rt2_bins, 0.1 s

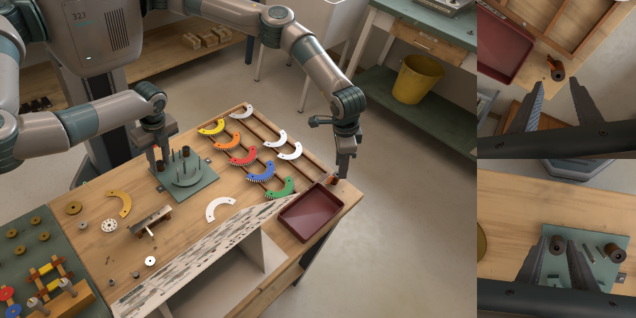R 469 -49 33, 0 0 -100, -1 100 0, 34. L 856 364 78, 19 18 -97, -70 72 0, 44. Base. Camera 1067 -339 821, -44 48 -76, 66 75 9

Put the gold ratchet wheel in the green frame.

0 128 128 132 128 128 128 186 128 128 128 128 128 128 167 128 128 128
